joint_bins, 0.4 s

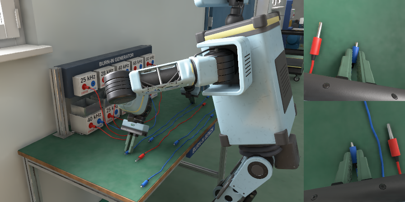R joints 102 53 -123 111 -122 84 -20, 388 -391 15, 0 -50 -86, -100 1 0, 11. L joints 98 41 -118 111 -118 91 -11, 385 302 15, 1 50 -86, 100 -1 0, 11. Torso joints 472. Base. Camera -240 1129 624, 49 -80 -35, -85 -52 0

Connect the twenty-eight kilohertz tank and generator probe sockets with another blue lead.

140 130 132 136 131 136 115 0 138 128 133 132 135 134 115 0 128 128 128 128
